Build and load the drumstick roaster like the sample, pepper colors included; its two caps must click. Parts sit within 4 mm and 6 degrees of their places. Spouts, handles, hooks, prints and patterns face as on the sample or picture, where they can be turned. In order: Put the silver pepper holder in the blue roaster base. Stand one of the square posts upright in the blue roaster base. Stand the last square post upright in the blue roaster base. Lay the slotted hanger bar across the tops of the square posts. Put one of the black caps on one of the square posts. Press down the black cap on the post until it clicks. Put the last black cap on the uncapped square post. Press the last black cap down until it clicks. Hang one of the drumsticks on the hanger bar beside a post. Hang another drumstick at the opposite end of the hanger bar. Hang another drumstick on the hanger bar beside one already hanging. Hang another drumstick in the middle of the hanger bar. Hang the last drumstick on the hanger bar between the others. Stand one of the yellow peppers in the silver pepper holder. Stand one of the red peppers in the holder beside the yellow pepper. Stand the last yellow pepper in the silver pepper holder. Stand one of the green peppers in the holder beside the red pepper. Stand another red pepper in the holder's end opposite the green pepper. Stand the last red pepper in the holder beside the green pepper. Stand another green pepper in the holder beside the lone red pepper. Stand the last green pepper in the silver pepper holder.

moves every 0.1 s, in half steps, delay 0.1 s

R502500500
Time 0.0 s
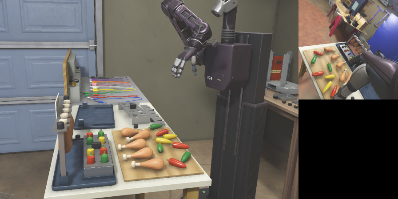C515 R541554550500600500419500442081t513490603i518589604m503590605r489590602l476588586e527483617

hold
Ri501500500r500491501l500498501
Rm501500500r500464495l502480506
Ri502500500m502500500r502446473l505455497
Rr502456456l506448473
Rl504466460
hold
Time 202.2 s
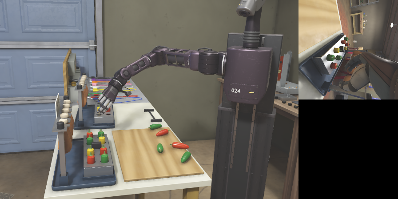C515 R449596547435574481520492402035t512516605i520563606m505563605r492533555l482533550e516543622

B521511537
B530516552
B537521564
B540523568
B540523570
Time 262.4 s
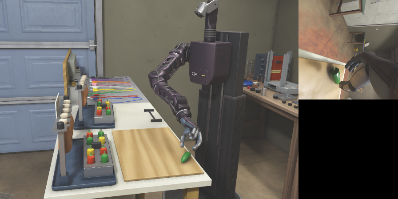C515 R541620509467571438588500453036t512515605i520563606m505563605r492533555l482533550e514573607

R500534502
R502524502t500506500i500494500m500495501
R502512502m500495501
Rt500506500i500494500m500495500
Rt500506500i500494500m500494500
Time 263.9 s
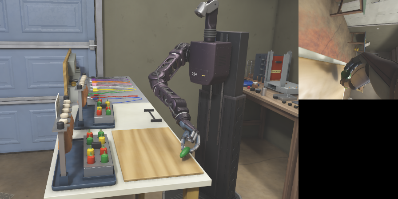C515 R539619513466573441587501450022t513522605i520555606m505557605r492534552l482533547e508574611

R445458584515548485500t500506499i500496499
R444474586519554482500t500507499r500501499l500500499
R444482586519554482500m500497499
R442488589516554478500t500507498
R440488589514552477500r500500499
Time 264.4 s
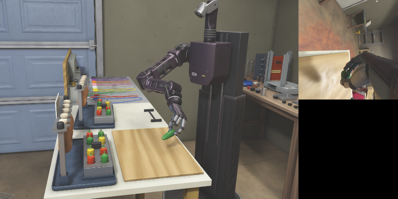C515 R523610537458586470556499417021t513522605i520555606m505557605r492535550l482534546e495577626

R440488589512552477500
R440488589509554476500e459492563
R440490589509554476500e448468567
R440488589507554474500e444448570
R440488589503552475500e448444577
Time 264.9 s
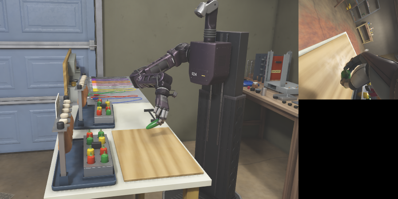C515 R508607559469595494514498401021t512522604i520555606m505557605r492535550l482534546e484574643

R439488592501552473500e452438587
R439488592499552474500e463448591
R439488592497554474500e476468596
R440488591493554475500e488486604
R440488591491552475500
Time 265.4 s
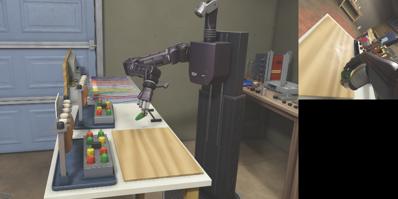C515 R493605582490600500468497405021t512522604i520555606m505557605r492535550l482534546e476564666

R439488594488552478500t501506499m500497500
R439488594488552480500t501505499i499497499m500498500
R441488593486552480500r500500501
R440488591484552481500
R441490593480554483500t500505499
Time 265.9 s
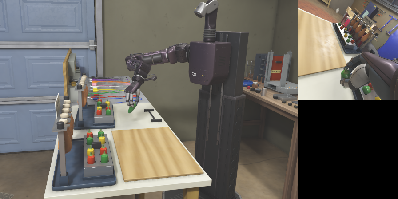C515 R480602603505599490433496426022t513522604i520555605m505557606r492535550l482534546e480560694

R441490595479552486500
R441488595477552488500
R443488595478552490500
R443488593478552492500
R443490595476554494500
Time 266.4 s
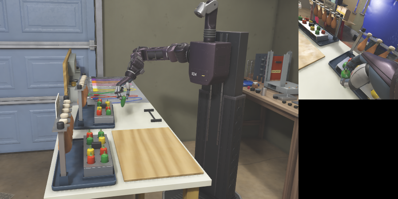C515 R463599628506594466405495468022t513522604i520555605m505557606r492535551l482534546e491549718

R443490595475554497500
R443490595475554499500
R445490592474552501500
R445492592474552503500
R444502590476548505500e533484524
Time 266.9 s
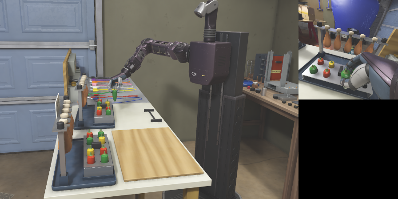C515 R450597649489585448401494510022t513522604i520555605m505557606r492535551l482534546e503537729

R449512583481542506500e526502519
R465528558487528505500e513508512
R482534532494516501500
R494526509
hold
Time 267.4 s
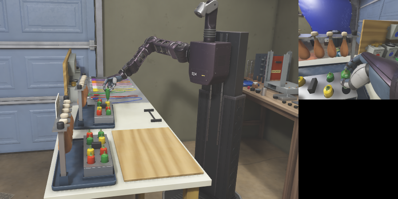C515 R440601665473578443407494536022t513522604i520555605m505557606r492535551l482534546e506538731

hold
hold
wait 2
R501500496
R501500494
hold
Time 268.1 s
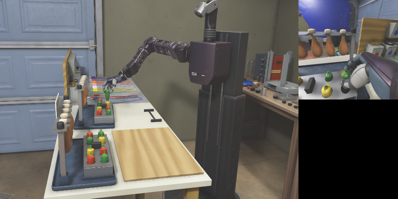C515 R440602664473578443407494536022t513522604i520555605m505557606r492535551l482534546e505538731

hold
hold
R502516500498500502500
R502536502
R502552502
R500556500
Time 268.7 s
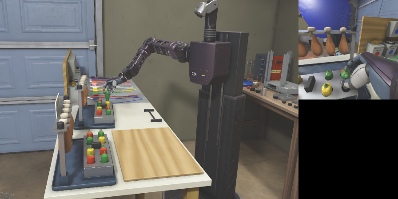C515 R440607664472577443407493536022t513522604i520555605m505557606r492535551l482534546e503540729

R500548498
R502534498500500500500
R502518500
hold
hold
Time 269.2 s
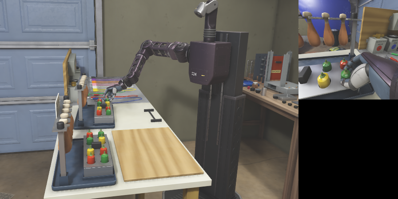C515 R440616664472577443407493536022t513522604i520555605m505557606r492535551l482534546e500543727

hold
hold
R502496498
R502494500t499505499i500497499m500497498
hold
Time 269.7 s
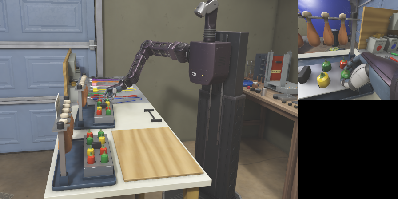C515 R440615665472577443407493536022t513522604i520555605m505557605r492535551l482534546e501543727

R502498500
R502502498
R502504498t500504499i500498500m500498500
Rt500501500i500499500m500499500
Rt500499500i500501500m500501500
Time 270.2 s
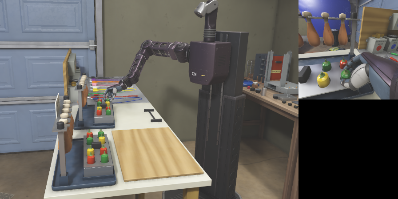C515 R440616665472577443407493536022t512521605i520555605m505557605r492535551l482534546e501543727

Rt500497500i500503500m500503500
Rt500495500i500505500m500505500
Rt501495500i500507500m500506500r500500502l500500501
Rm500503500l500499503
Rr500500502
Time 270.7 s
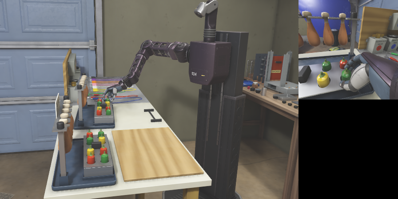C515 R440616665472577443407493536035t512516605i520562605m505563605r492535552l482533547e501543727

R502496500r500500502l501499502
R505480503l501500501
R508456509t500495500i499505500m500506500l501500502
R520424517497500505500t500483500i499517500m500518500r500500501l500500501
R535400522494502509500t500475499i499523500m500526500l500500501
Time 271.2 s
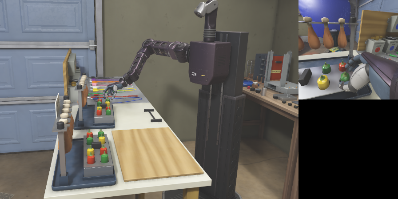C515 R443605667471576442407492536055t512506605i520573606m505574606r492535554l482533550e505539731

R549388523489502516500r500499501
R557388519484502523500i500509499e595466547
R549412513486502521500i500504499e588488542
R536440509490502512500e567502528
R517470503e535504513
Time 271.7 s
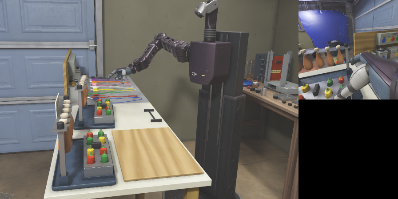C515 R453584671459565436410483540081t513490603i520588605m505589605r492534555l482533550e525532740

R504488499498500502500e516502507
hold
hold
hold
R489494486502498498500t500516501i500488501m500488500
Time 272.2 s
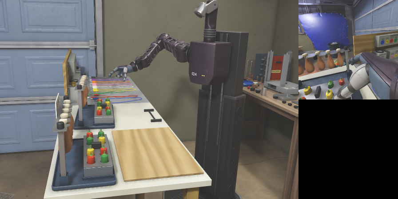C515 R453583671459565436410482540081t513490603i520588605m505589605r492534555l482533550e526532741

R475486474506494497500
R457478459515484493500i500488500m500488500
R446474452522472488500t500510500i500491500m500488500
R441470446528464486500i500489500m500488500
R440468444532462488500t500507500i500490500m500489500
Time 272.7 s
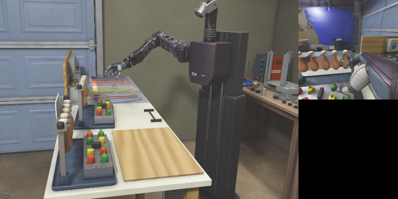C515 R444578663475576440403485521049t513509605i519570606m505570605r492534555l482533550e515526735

R442468444535462489500i500497500m500495500
R444468442535460491500t500504500i500497500m500497500
R444468442536460495500
R446468441534460497500t500505499i500495499m500497499r500500498l500500498e435498437
R446468445536460499500t500502500i500498500m500498500r499500500l500501500e437490429
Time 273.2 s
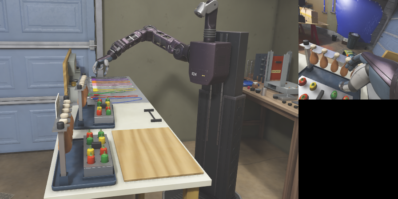C515 R430572650498592461401491485036t513515605i519563605m505564605r492534555l482533550e498519720

R448470445535460501500t500499500i501500500m500500501r500500501l500500501
R448470443536460505500t500498500m500501500l500500501
R449472439534460508500i500501500m500501500
R449478439533462510500
R450490443529464511500
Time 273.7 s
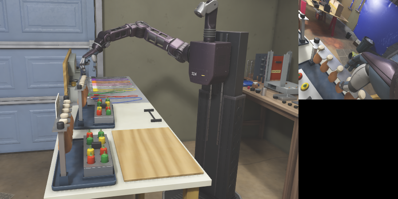C515 R415565636502600493414498449037t513515604i520564605m505564605r492534556l482533550e486512697

R463508458520476508500
R479522478511488506500
R495518493503496504500
hold
R504498499
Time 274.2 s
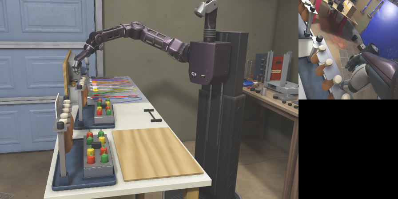C515 R411568632500600500418500442037t513515604i520564605m505564605r492534556l482533550e482514687

hold
hold
hold
hold
R505498503
hold
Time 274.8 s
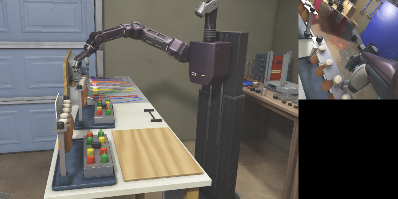C515 R411568632500600500418499442037t513515604i520564605m505564605r492534556l482533550e482514687

hold
hold
R502512500
R500528500502500500500
R500540500
R500542500t500505500i500495500m500495500
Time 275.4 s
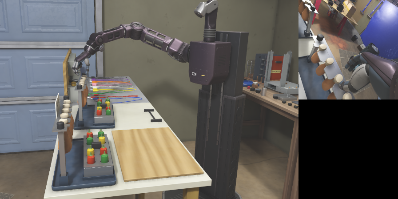C515 R411573632500600500418500442037t513515604i520564605m505564605r492534556l482533550e481516687

R504534499
R504524499i500495500m500495500
R504512499t500504500i500494500m500495500
Rt500501500i500494500m500495500
Rt500498500i500494500m500495500
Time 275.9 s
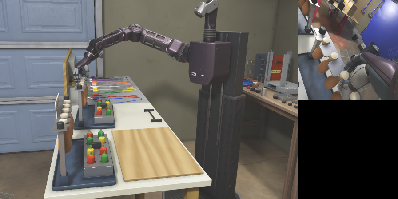C515 R411578632500600500418500442025t513519604i520556606m505557605r492534556l482533550e480518686

Rt500502500i500498500m500499500
Rt501508499i500498499m500499499r500500499l500500499
Rt501514497i499497498m500498498r500500497l501500498
Ri499495498
Ri499493498m500495498l501500498
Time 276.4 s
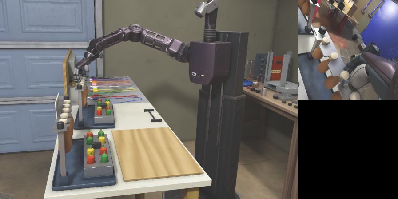C515 R411578632500600500418500442023t513521604i520556605m505556605r492534554l482533549e480518686

Rt501510498r500500498l500500498
Rr500500498l500500498
R502496498r500500498l500500498
R502492498
R506492497m500495499r500500498l500500498
R507494496
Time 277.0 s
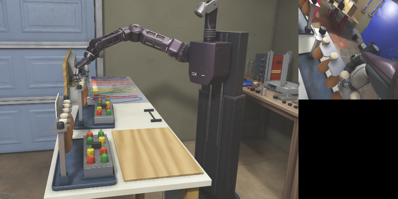C515 R410578632500600501418500442021t512521604i520555605m505555605r492534551l482533546e480517686

R508498498
R506502499t501510498i499494499m500496499r499501498l500501499
hold
R502504500
hold
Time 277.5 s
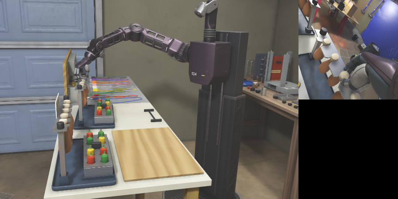C515 R411578632500600500418500442019t512523604i520554606m505554605r491534548l482534544e480517686

hold
R502504502
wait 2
Rt501507499r500501499l500501499
Rt500503500i500498500m500499500l500501500
Rt500499500i500501500m500501500r500499500l500500501
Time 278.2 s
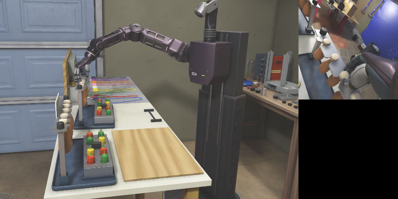C515 R411578632500600500418500442019t512522604i520554606m505554605r491535548l482534543e480517687

Rt500497500i500503500m500503500r500499501l500499501
Rt500495500i500505500m500505500
Rt500491500i500510499m500509500r500500502l500500501
Rt500491500i500508499r500501504l500500501
Rt500496500i500504500r500500504l501499504
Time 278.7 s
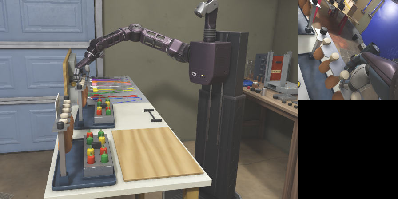C515 R411579632500600500418500442034t512516604i520562605m505562605r491534549l481534544e480517687

Rt501500500m500501500
Rt500502500i500499500r500500502l500500503
R502496500r500500502l500500501
R502484500t500501500l500500501
R504466499t500495500i500505500m500505500r500500502l500500501
